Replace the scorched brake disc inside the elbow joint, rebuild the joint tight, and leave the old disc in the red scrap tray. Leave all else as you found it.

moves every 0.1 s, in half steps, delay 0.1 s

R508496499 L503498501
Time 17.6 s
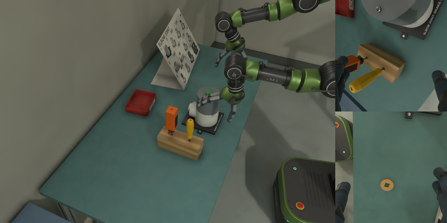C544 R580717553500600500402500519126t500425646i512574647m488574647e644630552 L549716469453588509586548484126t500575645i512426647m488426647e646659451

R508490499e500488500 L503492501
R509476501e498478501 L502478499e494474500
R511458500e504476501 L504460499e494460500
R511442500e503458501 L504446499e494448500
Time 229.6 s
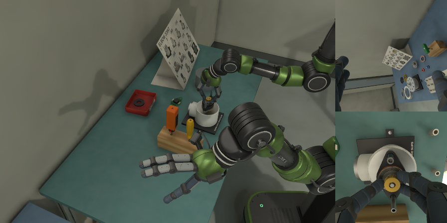C544 R547727503500600500592500462019t500482646i512517647m488518646e648684487 L495642335408532477531595508126t500575645i512426647m488426647e602667362

Rt500531481i500475487m500474488
Rt500525486i500479490m500479491
Rt500525487i500479491m500479491
Rt500525487i500478491m500478491
Rt500526486i500478490m500477490
Rt500528485i500476489m500476489
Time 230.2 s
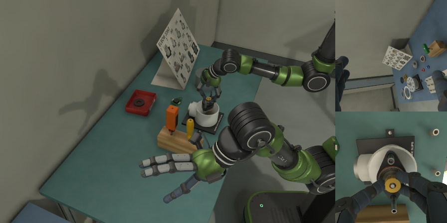C544 R547728503500600500592500461015t500484644i512515646m488516646e648684487 L495642335408532477531595508126t500575645i512426647m488426647e602667362

Rt500529484m500475489
R504498499500502500500t500530483i500475488m500475488
R504498499500516500500i500474488m500474488
R504498499500530500500t500532481i500473486m500472486
R504498499501542502500t500533480i500472486m500471486
R504498501501548502500
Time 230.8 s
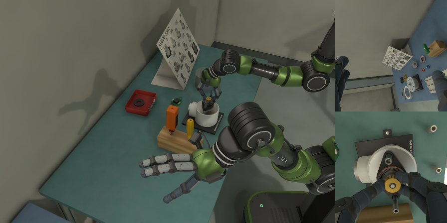C544 R547728503500600500586500449015t500484644i512515646m488516646e647684487 L495642335408532477531595508126t500575645i512426647m488426647e602667362

R504498501501550502500
R504498499500548500500
R502498499500534500500
hold
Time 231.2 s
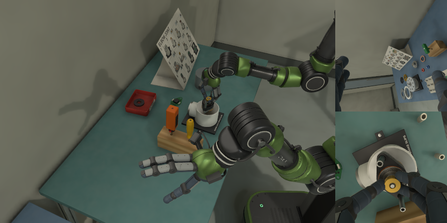C544 R547728503500600500570500428014t500484644i512515646m488516646e645683486 L495642335408532477531595508126t500575645i512426647m488426647e602667362

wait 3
Rt500518492i500485494m500485494
Rt500499500i500499500m500499500
Rt500499500i500501500m500501500
R502498499t500498500i500503500m500502500
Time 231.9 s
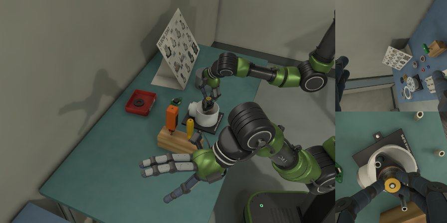C544 R547728503500600500568500427017t500482644i512515646m488517646e645683486 L495642335408532477531595508126t500575645i512426647m488426647e602667362

Rt500498500i500504500m500503500
Rt500497500m500503500
R503498501i500503500m500503500
Rt500499500i500501500
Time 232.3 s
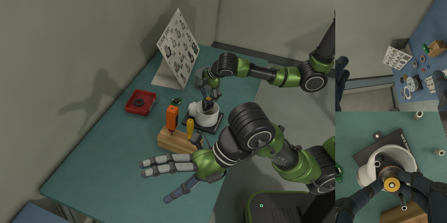C544 R547728503500600500568500427024t500479645i512519646m488520646e644683486 L495642335408532477531595508126t500575645i512426647m488426647e602667362

Ri500503500m500502500
Rt500499500
R503492501t500498500i500503500m500502500
R503478501t500498501
R502460499t500498501
